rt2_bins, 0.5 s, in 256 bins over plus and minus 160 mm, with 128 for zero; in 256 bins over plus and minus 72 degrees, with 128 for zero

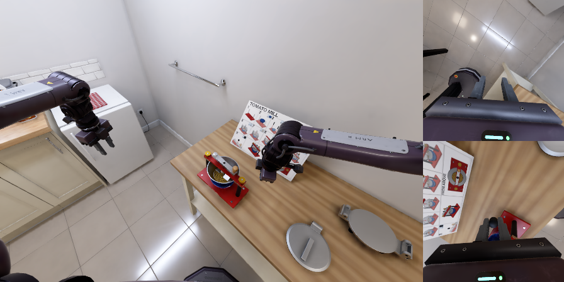R 514 -186 173, 28 -5 -96, -94 17 -28, 19. L 541 491 249, 0 0 -100, 98 -21 0, 36. Base. Head 4 45. Camera 139 10 733, 71 5 -71, 7 -100 0

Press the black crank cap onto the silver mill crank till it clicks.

0 132 145 158 128 128 128 254 128 127 128 128 128 128 172 128 128 128 128 128
